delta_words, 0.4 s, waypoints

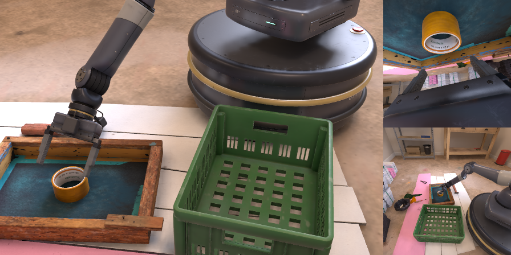R -310 659 773, -27 67 -69, 96 12 -26, 110. Camera 769, 0 58 82, 100 0 0

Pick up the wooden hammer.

R right 16 up 29 away 18 tipaway 9 ccw 23 tipleft 9
